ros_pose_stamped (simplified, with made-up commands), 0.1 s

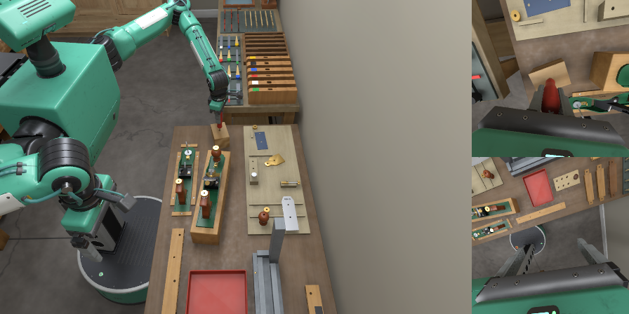R 376 -438 523, 0 0 -100, 0 -100 0, 110. L 472 335 147, -2 1 -100, -17 -99 0, 27. Base. Camera 687 -718 1116, -9 65 -76, 99 12 -1
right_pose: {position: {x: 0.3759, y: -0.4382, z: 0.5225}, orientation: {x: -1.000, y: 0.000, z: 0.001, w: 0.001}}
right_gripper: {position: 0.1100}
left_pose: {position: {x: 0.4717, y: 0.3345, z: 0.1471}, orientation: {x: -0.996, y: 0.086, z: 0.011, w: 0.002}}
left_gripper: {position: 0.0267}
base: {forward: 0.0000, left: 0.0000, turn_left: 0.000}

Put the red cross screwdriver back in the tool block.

right_pose: {position: {x: 0.3761, y: -0.4382, z: 0.5227}, orientation: {x: -1.000, y: 0.000, z: 0.001, w: 0.001}}
left_pose: {position: {x: 0.4717, y: 0.3342, z: 0.1464}, orientation: {x: -0.996, y: 0.087, z: 0.011, w: 0.002}}
left_gripper: {position: 0.0001}
base: {forward: -0.0001, left: 0.0000, turn_left: 0.000}
